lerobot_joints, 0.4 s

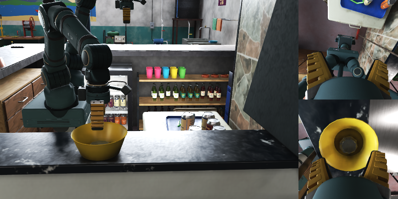R joints 58 19 0 78 -12 67 -58, 316 -682 1154, -2 1 -100, 5 -100 -1, 82. L joints -45 16 1 81 -14 97 46, 393 -21 1421, 0 0 -100, 0 -100 0, 87. Torso joints 189. Camera 418 -1458 1469, 6 95 -30, 100 -6 1
{"right_j1.pos": 58.3, "right_j2.pos": 19.0, "right_j3.pos": 0.3, "right_j4.pos": 78.1, "right_j5.pos": -12.2, "right_j6.pos": 67.5, "right_j7.pos": -57.7, "right_grip.pos": 94, "left_j1.pos": -44.7, "left_j2.pos": 15.9, "left_j3.pos": 0.9, "left_j4.pos": 81.1, "left_j5.pos": -14.3, "left_j6.pos": 97.5, "left_j7.pos": 45.5, "left_grip.pos": 100, "t1.pos": 188.9}

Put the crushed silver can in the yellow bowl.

{"right_j1.pos": 56.8, "right_j2.pos": 16.3, "right_j3.pos": 0.4, "right_j4.pos": 70.6, "right_j5.pos": -11.9, "right_j6.pos": 77.8, "right_j7.pos": -58.2, "right_grip.pos": 100, "left_j1.pos": -44.7, "left_j2.pos": 15.9, "left_j3.pos": 0.9, "left_j4.pos": 81.1, "left_j5.pos": -14.3, "left_j6.pos": 97.4, "left_j7.pos": 45.5, "left_grip.pos": 100, "t1.pos": 188.9}
